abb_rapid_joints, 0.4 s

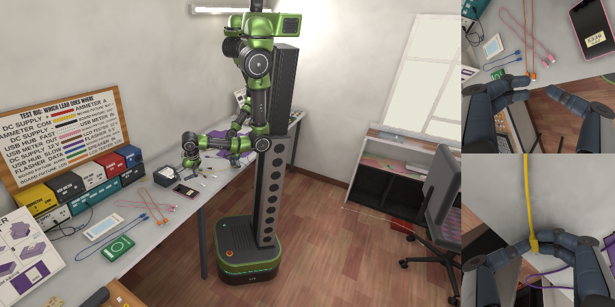R joints -39 -42 94 50 -49 80, 77 -146 799, -1 -4 -100, 29 -96 3, 6, tips 0 -17 127, 12 6 130, -12 6 130. L joints 2 -14 114 10 -109 15, 425 218 992, 50 3 -86, -82 -30 -49, 22, tips 0 20 129, 12 -19 131, -12 -19 130. Torso joints 826. Base. Camera 353 1277 1757, -15 -85 -50, -99 16 2
T_ROB_R: MoveAbsJ [-39.4,-42.0,94.3,49.8,-48.9,80.0], vmax, fine, tool0;
T_ROB_R: g_MoveTo 5.9;
T_ROB_R: Set_thumb [0.0,-17.2,127.4];
T_ROB_R: Set_index [11.5,5.6,129.9];
T_ROB_R: Set_middle [-11.5,6.2,130.3];
T_ROB_L: MoveAbsJ [2.3,-13.8,114.3,9.9,-108.8,15.4], vmax, fine, tool0;
T_ROB_L: g_MoveTo 21.7;
T_ROB_L: Set_thumb [0.0,19.7,129.2];
T_ROB_L: Set_index [11.5,-19.2,130.9];
T_ROB_L: Set_middle [-11.5,-19.0,130.4];
Set_torso [825.7];
Set_base [0.0,0.0,0.0];

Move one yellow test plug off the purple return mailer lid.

T_ROB_R: MoveAbsJ [-38.8,-41.9,94.1,49.4,-49.2,79.8], vmax, fine, tool0;
T_ROB_R: g_MoveTo 12.7;
T_ROB_R: Set_thumb [0.0,-21.1,127.4];
T_ROB_R: Set_index [11.5,9.8,129.9];
T_ROB_R: Set_middle [-11.5,10.4,130.2];
T_ROB_L: MoveAbsJ [2.3,-13.8,114.3,9.9,-108.9,15.4], vmax, fine, tool0;
T_ROB_L: g_MoveTo 21.6;
T_ROB_L: Set_thumb [0.0,19.9,129.3];
T_ROB_L: Set_index [11.5,-19.3,131.0];
T_ROB_L: Set_middle [-11.5,-19.3,130.6];
Set_base [0.0,-0.1,0.0];
